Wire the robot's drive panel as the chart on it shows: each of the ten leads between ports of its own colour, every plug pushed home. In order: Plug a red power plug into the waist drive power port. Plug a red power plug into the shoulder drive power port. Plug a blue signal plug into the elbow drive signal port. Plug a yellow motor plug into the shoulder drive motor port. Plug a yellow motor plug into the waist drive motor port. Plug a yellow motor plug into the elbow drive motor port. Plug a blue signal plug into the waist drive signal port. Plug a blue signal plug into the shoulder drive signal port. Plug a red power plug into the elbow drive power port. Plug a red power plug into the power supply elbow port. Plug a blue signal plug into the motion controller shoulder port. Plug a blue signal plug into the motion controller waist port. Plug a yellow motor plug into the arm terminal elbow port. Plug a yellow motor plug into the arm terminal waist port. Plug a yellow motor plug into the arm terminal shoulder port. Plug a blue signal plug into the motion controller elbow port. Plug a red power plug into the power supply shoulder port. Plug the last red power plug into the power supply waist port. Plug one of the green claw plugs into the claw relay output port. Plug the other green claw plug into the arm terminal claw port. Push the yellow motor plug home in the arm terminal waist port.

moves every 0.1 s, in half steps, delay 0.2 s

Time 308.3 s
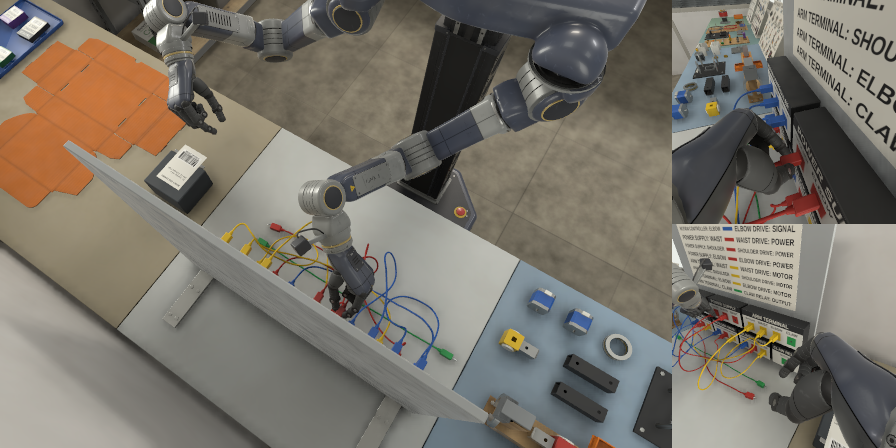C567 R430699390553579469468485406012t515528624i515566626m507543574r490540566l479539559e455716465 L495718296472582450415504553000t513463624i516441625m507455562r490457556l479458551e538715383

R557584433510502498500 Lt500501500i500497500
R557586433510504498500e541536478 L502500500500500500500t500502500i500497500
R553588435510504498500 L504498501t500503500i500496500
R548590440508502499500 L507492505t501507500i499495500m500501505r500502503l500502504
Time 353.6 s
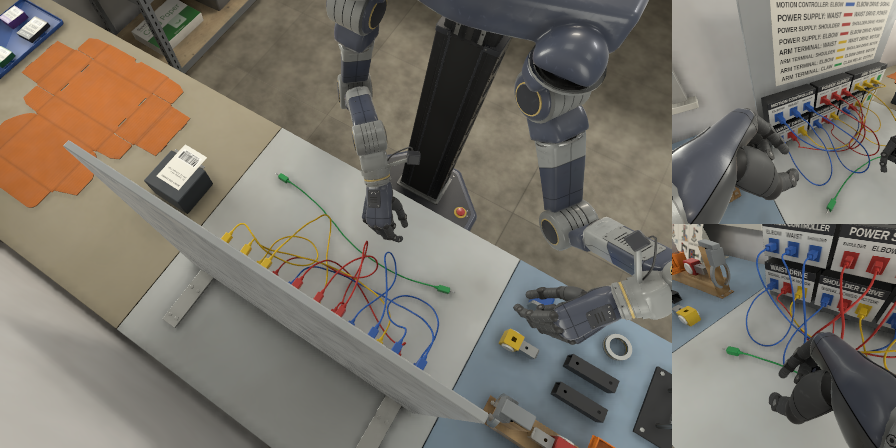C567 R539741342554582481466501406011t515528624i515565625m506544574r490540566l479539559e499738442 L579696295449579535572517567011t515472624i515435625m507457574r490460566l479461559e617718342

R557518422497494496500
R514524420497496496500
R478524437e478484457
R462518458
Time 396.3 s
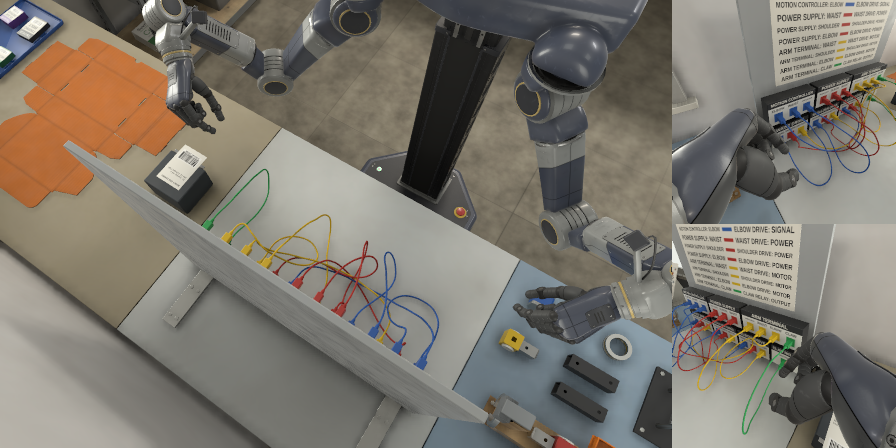C567 R427695393553579468468483407012t515528624i515566626m506543574r490540566l479539560e453719448 L579695295449579535572517567011t515472624i515435625m507457574r490460566l479461559e617718342

hold
hold
hold
hold
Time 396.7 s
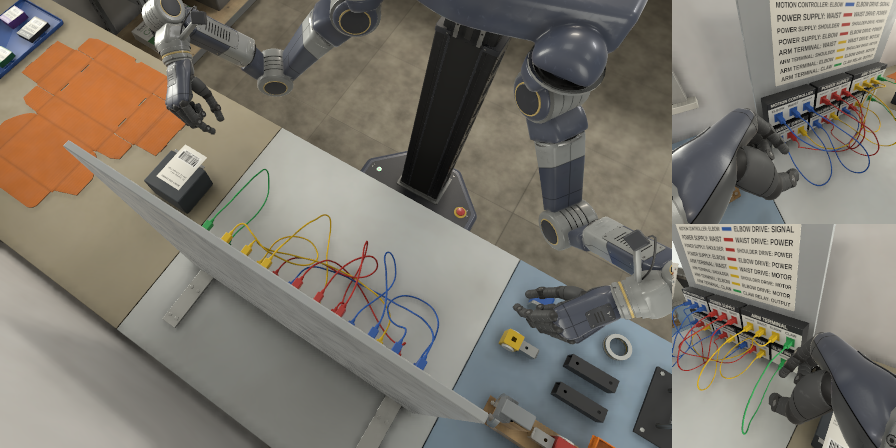C567 R427695393553579468469483407012t515528624i515566626m506543574r490540566l479539560e453719448 L579695295449579535572517567011t515472624i515435625m507457574r490460566l479461559e617718342

hold
hold
hold
hold
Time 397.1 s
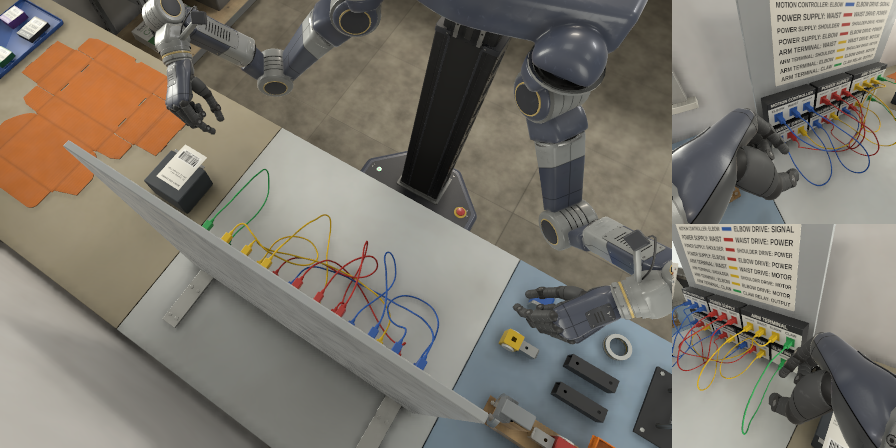C567 R427695393553579468468483407012t515528624i515566626m506543574r490540566l479539560e453719448 L579695295449579535572517567011t515472624i515435625m507457574r490460566l479461559e617718342

done
